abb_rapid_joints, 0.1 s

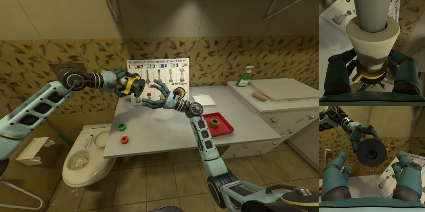R joints 16 6 -3 105 -88 52 -169, 562 -59 1032, 50 83 24, 79 -55 27, 108, tips 18 -62 131, 19 62 131, -19 61 131, -19 -62 131. L joints 73 40 -58 94 -96 48 -11, 621 39 1060, 53 -73 -44, 20 -40 89, 43, tips 19 30 130, 19 -28 131, -19 -43 131, -19 44 131. Torso joints 615. Base. Head -11 41. Camera 137 -16 1322, 73 -15 -66, -20 -98 0
T_ROB_R: MoveAbsJ [16.4,6.1,-3.0,104.5,-87.7,52.2,-168.5], vmax, fine, tool0;
T_ROB_R: g_MoveTo 108.0;
T_ROB_R: Set_thumb [18.5,-62.0,131.3];
T_ROB_R: Set_index [18.6,62.1,131.3];
T_ROB_R: Set_middle [-18.6,61.5,131.2];
T_ROB_R: Set_ring [-18.6,-61.8,131.2];
T_ROB_L: MoveAbsJ [73.1,39.6,-57.5,94.0,-95.5,48.3,-11.1], vmax, fine, tool0;
T_ROB_L: g_MoveTo 42.6;
T_ROB_L: Set_thumb [19.2,30.4,130.4];
T_ROB_L: Set_index [18.6,-28.3,130.7];
T_ROB_L: Set_middle [-18.6,-43.5,130.8];
T_ROB_L: Set_ring [-18.6,43.7,131.1];
Set_torso [614.5];
Set_base [0.0,0.0,0.0];
Set_head [-11.4,41.3];

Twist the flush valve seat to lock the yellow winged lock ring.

T_ROB_R: MoveAbsJ [19.3,3.3,-5.4,101.1,-89.5,50.2,-169.2], vmax, fine, tool0;
T_ROB_R: g_MoveTo 100.1;
T_ROB_R: Set_thumb [18.5,-60.0,131.3];
T_ROB_R: Set_index [18.6,60.2,131.3];
T_ROB_R: Set_middle [-18.6,60.5,131.2];
T_ROB_R: Set_ring [-18.6,-59.8,131.2];
T_ROB_L: MoveAbsJ [73.0,39.7,-57.5,94.0,-95.4,48.3,-11.1], vmax, fine, tool0;
T_ROB_L: g_MoveTo 27.8;
T_ROB_L: Set_thumb [19.1,14.5,126.5];
T_ROB_L: Set_index [19.6,-0.4,120.8];
T_ROB_L: Set_middle [-18.6,-1.4,119.9];
T_ROB_L: Set_ring [-17.6,0.8,120.0];
Set_base [0.0,-0.1,0.0];
